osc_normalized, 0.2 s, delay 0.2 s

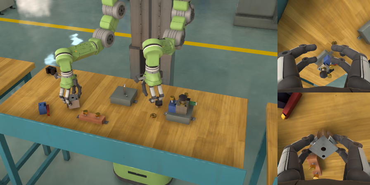R 429 -284 56, 0 0 -100, -99 13 0, 47, tips 20 -32 146, 18 31 146, -18 34 146, -18 -36 146. L 449 168 173, 0 0 -100, -75 -66 0, 33, tips 18 25 131, 18 -25 130, -18 -25 130, -18 25 130. Base. Camera 1528 488 991, -77 -28 -57, -32 95 -2

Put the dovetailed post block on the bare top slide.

[0.030, 0.017, 0.129, 0.001, 0.004, -0.042, 0.49, 0.000, 0.000, 0.000, 0.000, 0.000, 0.000, 0.000, 0.000, 0.000, 0.000, 0.000, 0.000, 0.000, 0.000, 0.000, 0.000, 0.000, 0.000, 0.47, 0.000, 0.000, 0.000, 0.000, 0.000, 0.000, 0.000, 0.000, 0.000, 0.000, 0.000, 0.000, 0.000, 0.000, 0.000]
